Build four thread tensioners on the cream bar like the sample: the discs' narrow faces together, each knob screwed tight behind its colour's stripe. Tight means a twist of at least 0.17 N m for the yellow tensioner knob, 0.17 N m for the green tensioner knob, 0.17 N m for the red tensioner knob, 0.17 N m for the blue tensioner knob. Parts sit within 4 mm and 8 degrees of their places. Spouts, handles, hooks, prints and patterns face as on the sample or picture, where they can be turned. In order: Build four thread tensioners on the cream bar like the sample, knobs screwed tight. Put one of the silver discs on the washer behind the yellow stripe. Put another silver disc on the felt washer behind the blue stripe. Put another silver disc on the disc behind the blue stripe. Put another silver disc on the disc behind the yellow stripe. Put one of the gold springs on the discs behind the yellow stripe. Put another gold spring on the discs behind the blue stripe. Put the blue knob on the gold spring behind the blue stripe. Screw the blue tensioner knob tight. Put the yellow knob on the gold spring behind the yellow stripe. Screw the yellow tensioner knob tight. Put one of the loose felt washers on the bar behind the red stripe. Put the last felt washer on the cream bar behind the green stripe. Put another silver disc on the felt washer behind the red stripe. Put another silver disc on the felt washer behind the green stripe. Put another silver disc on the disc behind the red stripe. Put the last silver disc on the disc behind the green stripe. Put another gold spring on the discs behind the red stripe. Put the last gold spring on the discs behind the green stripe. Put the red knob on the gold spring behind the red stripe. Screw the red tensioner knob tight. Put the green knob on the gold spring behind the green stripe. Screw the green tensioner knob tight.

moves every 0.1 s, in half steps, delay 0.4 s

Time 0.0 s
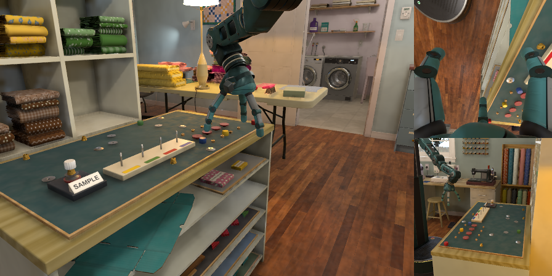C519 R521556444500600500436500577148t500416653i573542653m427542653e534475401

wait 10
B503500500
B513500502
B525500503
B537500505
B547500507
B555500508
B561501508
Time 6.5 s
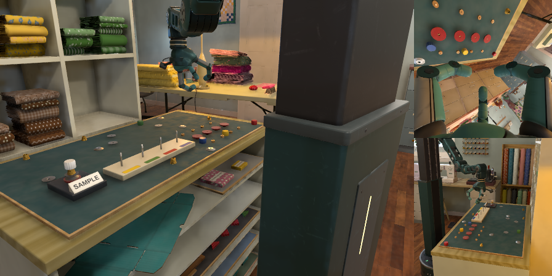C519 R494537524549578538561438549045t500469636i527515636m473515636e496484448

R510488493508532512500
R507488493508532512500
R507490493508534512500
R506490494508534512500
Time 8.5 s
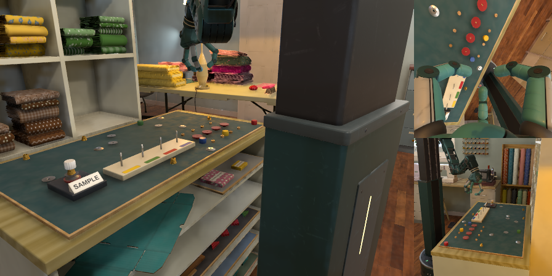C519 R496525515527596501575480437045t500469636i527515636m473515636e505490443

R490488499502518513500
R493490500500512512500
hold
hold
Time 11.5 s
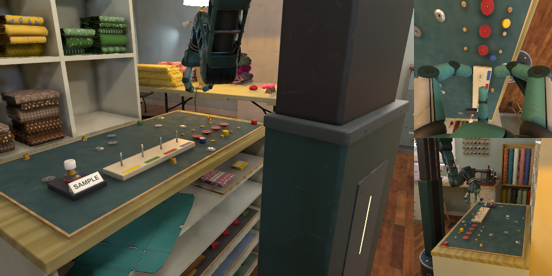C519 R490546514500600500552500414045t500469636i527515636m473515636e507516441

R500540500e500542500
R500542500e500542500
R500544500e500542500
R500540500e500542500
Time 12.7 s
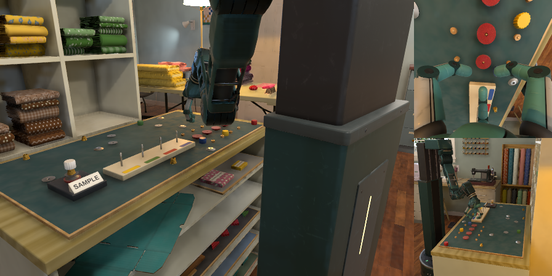C519 R490573514500600500552500414045t500469636i527515636m473515636e507544441

hold
hold
hold
hold
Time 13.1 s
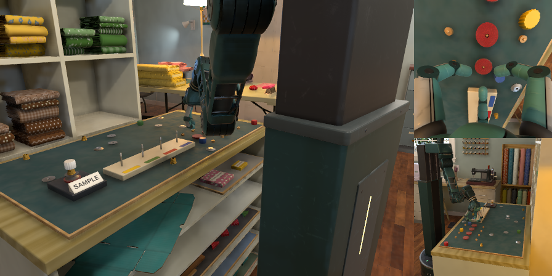C519 R490579514500600500552500414045t500469636i527515636m473515636e507551441

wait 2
R501510497
R501522497
R501536497
R500542500
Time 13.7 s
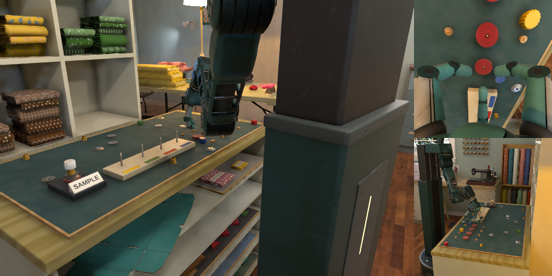C519 R490579514500600500552500414045t500469636i527515636m473515636e507551441

R500538500
R500528500t500501500i498499500m502499500
R500518500t500503500i497498500m503498500
R500508500
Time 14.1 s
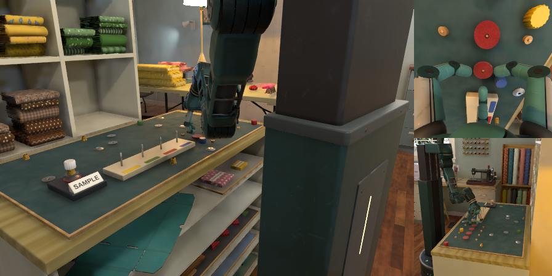C519 R490584514500600499552499414045t500469636i527515636m473515636e508553439

Ri499500500m501500500
hold
R500500500t500501500
hold
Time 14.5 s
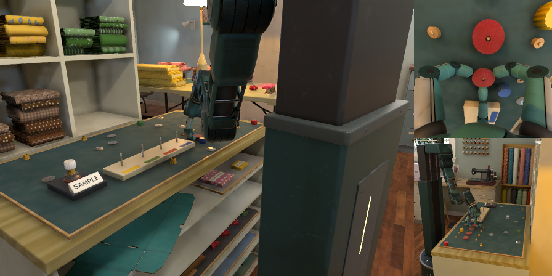C519 R490590514500600500552500414041t500471636i525514636m475514636e508554437

hold
R500492500
R500482500i499500500m501500500
R499468498
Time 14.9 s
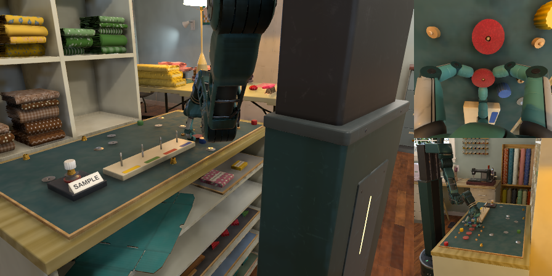C519 R490590514500600500552500414040t500472637i525514636m475514636e508554437

R497458495500498500500
R490448485500496500500
R480444473500494500500
R465448454500490500500
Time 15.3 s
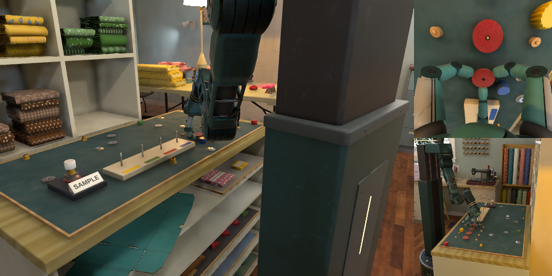C519 R490587514500600500552500414039t500472637i524514636m476514636e508554438

R454458437500486500500
R452474429500484500500
R452490429497484499500
R459502441497484499500
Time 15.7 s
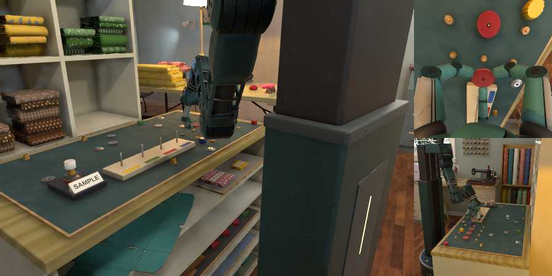C519 R488577510500600500554500416039t500472637i524514636m476514636e507553439

R470510457498488501500
R482518476498494501500
R492520491500498500500
R499514498
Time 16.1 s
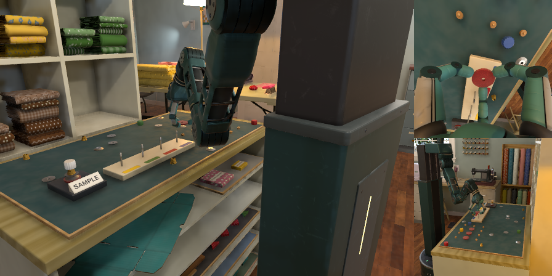C519 R476571494500600500564500424039t500472637i524514636m476514636e502556433

hold
hold
hold
hold
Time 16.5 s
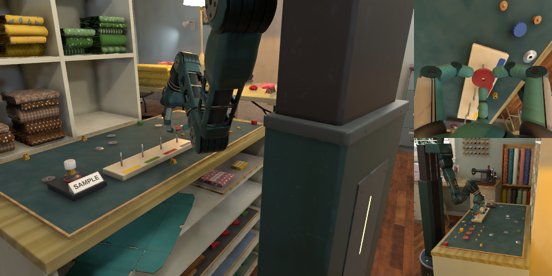C519 R473575489500600500568500426039t500472637i524514636m476514636e501559429

R501504502
R501508502
R500510500
R500508500
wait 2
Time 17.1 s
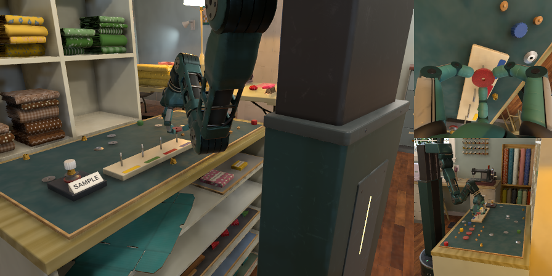C519 R473575490500600500568500426039t500472637i524514636m476514636e501559428

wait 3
R499506498
R499514498
R500524500
R500530500
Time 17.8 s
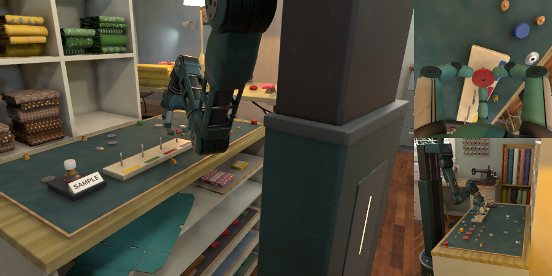C519 R473577490500600500568500426039t500472637i524514636m476514636e502560427

R500530500
R500526500
R500516500
R500508500t500498500i502501500m498501500
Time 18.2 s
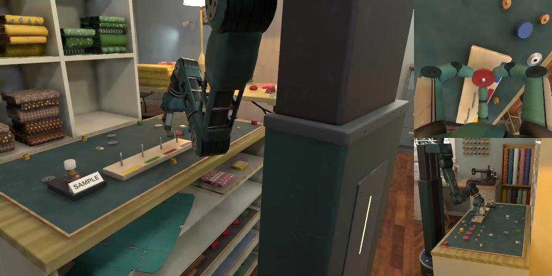C519 R473580490500600500568500426039t500472637i524514636m476514636e502560426

Rt500497500
Rt500497500i502501500m498501500
hold
hold
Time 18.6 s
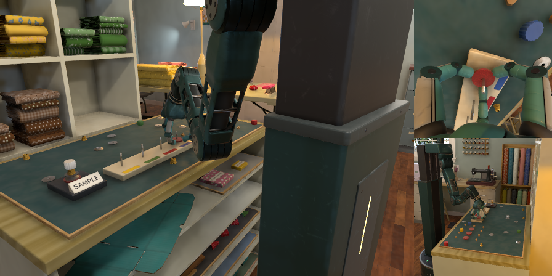C519 R473585490500600500568500426039t500472637i524514636m476514636e503562423

R500486500
R501468502
R507446510
R513434520500502500500
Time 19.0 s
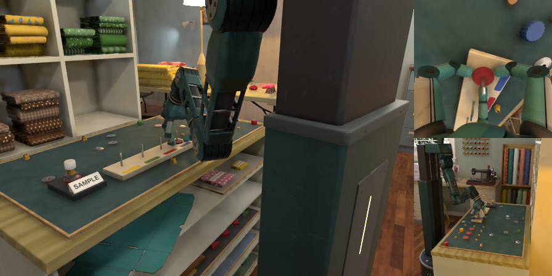C519 R473585490500600500568500426044t500469637i526515636m474515636e503562423

R528446539500506500500
R540466558500510500500
R551486574498510501500
R558500582500510500500
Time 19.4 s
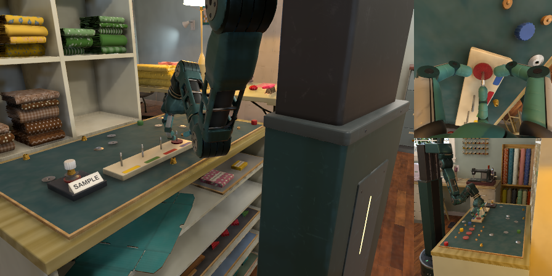C519 R473581490500600500568500426044t500469637i526515636m474515636e502560427

R559510583500510500500
R558518582502508499500
R553528575502506499500
R546540568502504499500
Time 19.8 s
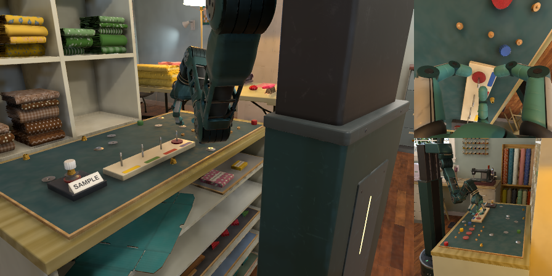C519 R481571502500600500563500422044t500469637i526515636m474515636e504553438

R534548549502504499500
R520550530
R507542515
R502530503
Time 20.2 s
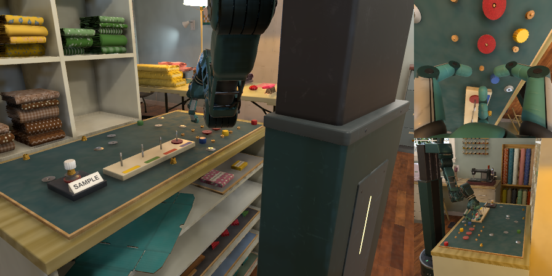C519 R494574520500600499558499419044t500469637i526515636m474515636e510546447

R502516499
hold
hold
hold
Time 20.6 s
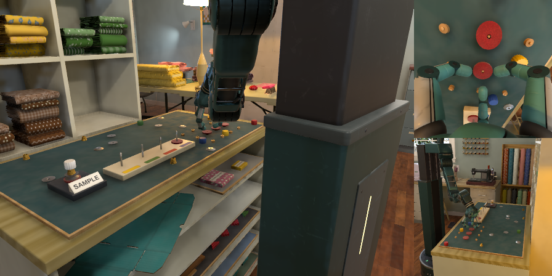C519 R499584528500600499557499418044t500469637i526515636m474515636e512544450

hold
R497510499
R497520499t500501500i498499500m502499500
R498520501t500503500i497498500m503498500
R498510501
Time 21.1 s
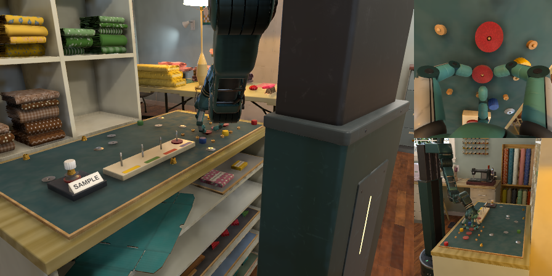C519 R500586528500600500557500418044t500469637i526515636m474515636e512545449

Ri499500500m501500500
hold
hold
R500492500
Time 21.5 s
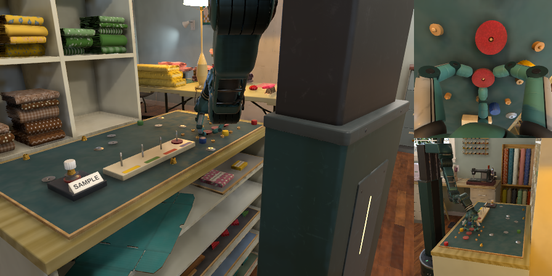C519 R499590528500600500557500418040t500471637i524514636m476514636e512545449

R500482500
R496468493
R490458485500498500500
R478456466500494500500
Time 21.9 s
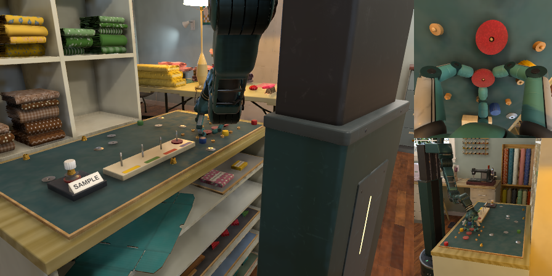C519 R499590528500600500557500418040t500472637i524514637m476514636e512545449

R465458449500492500500
R454466432498490501500
R446472421498486501500
R442478414498484501500
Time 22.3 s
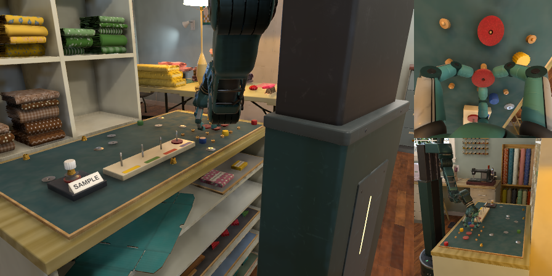C519 R498582525500600500558500418040t500472637i524514637m476514636e512545449

R441482412497484499500
R438488412497482499500
R438490412500480500500
R440492410498480501500
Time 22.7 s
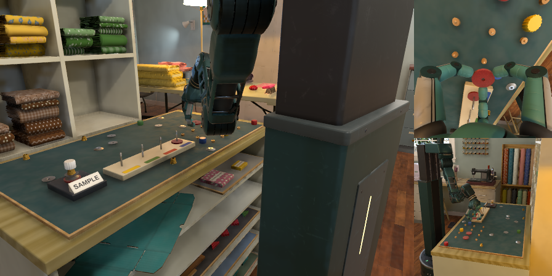C519 R487575510500600501565501424040t500472637i524514637m476514636e508551442

R440494410497478499500
R440496410497476499500
R441496412498474501500
R441498412498474501500
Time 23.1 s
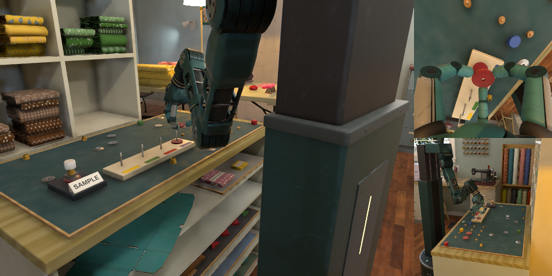C519 R474572491500600501575501433040t500472637i524514637m476514636e502557432

R439498413498474501500
R438498412498472501500
R441500412500470500500
R444502417499470498500
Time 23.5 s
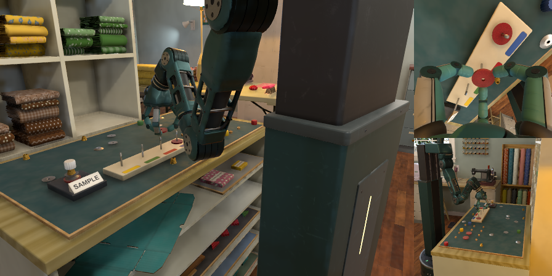C519 R461571471500600501586500448040t500472637i524514637m476514636e498561423

R448504424497474499500
R458506439498478501500
R468510454498484501500
R483514473498490501500
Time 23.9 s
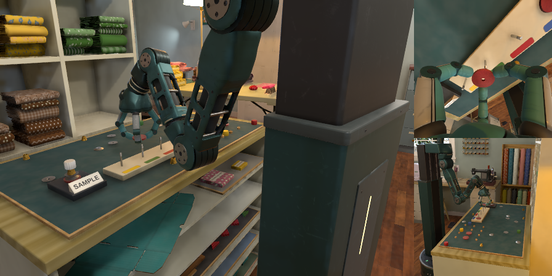C519 R447571452500600501595500468040t500472637i524514637m476514636e493563414

R493518490
R499514498
hold
hold
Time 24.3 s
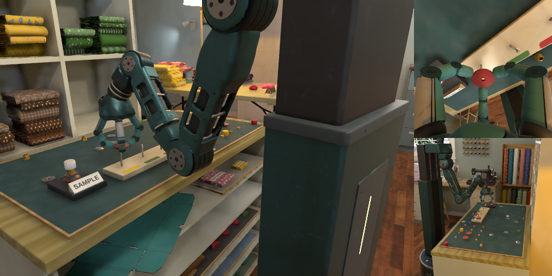C519 R439573439501600500599499483040t500472637i524514637m476514636e490564409

hold
hold
R500504500
R500508500
R500510500
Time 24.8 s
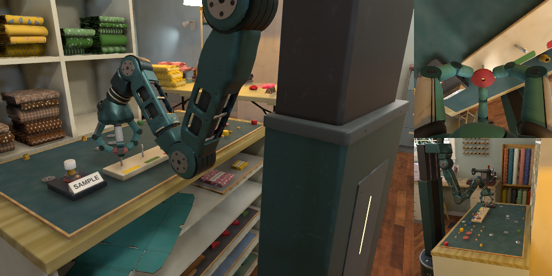C519 R438575439500600500599500484040t500472637i524514637m476514636e491565407

R500508500
hold
hold
hold
hold
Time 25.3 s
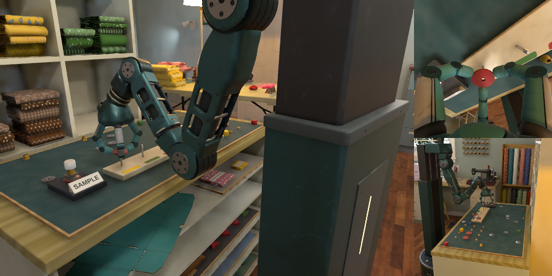C519 R438576439500600500599500484040t500472637i524514637m476514636e492565407

hold
R500506500
R500514500
R500524500
R500528500
R500528500
R500524500
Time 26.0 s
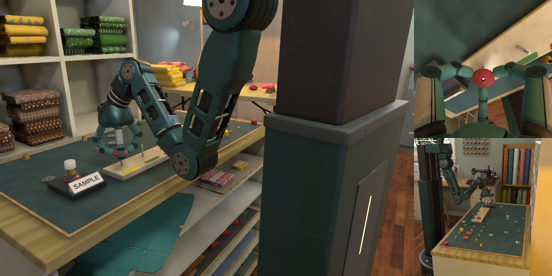C519 R438577439500600500599500484040t500472637i524514637m476514636e493565406

R500518500
R500510500t500498500i502501500m498501500
Rt500497500
Ri502501500m498501500
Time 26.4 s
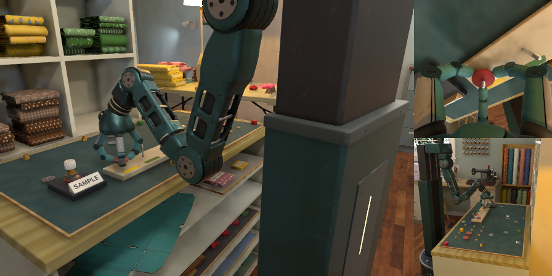C519 R438583439500600500599500484040t500472637i524514637m476514636e495567404

Rt500498500
hold
R500498500t500499500
R500486500
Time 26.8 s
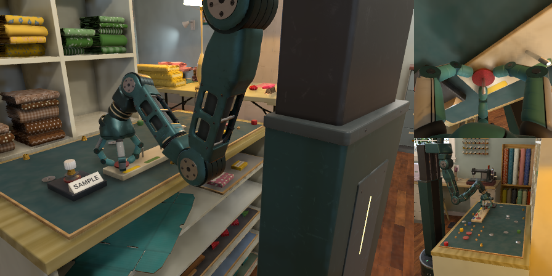C519 R438585439500600500599500484041t500471636i525514636m475514636e497567403

R498468504
R492448513500502500500
R484436523500504500500t500502500i498499500m502499500
R467446545500508500500t500504500i497498500m503498500
R451464565500510500500
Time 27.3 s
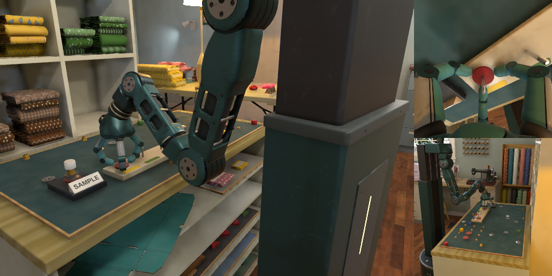C519 R438584439500600500599500484045t500469636i526515636m474515636e496567403

R443484578500510500500t500501500i499500500m501500500
R439498582500512500500t500501500m501500500
R440506584501512502500t500500499i499499500
R440510584501510502500t500500499
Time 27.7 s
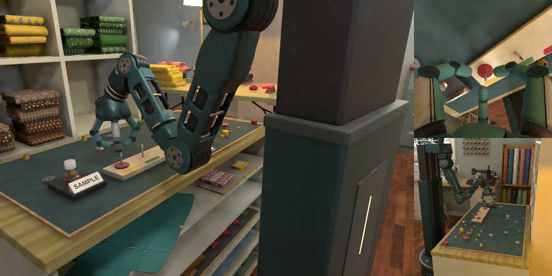C519 R434572444500600500598500480042t500470636i525514636m475514636e487562411

R439516582503508501500t500501500i499500500
R441524581503508501500
R445534574501508502500
R451544565502508503500
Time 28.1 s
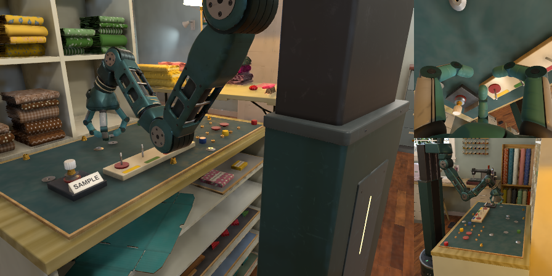C519 R421571462500600499596499472038t500472636i524514636m476514636e477553422

R465550549
R479552530503502501500
R490544514
R496530505
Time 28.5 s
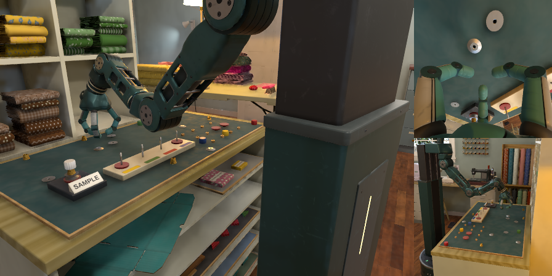C519 R409576479501600499594499466037t500473636i523513636m477513636e469542432

R500516500
hold
hold
hold
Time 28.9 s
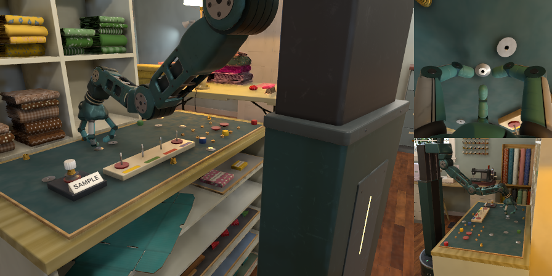C519 R403586487501600500593499464037t500473636i523513636m477513636e466537435

hold
R501502497
R501506497
R501512497
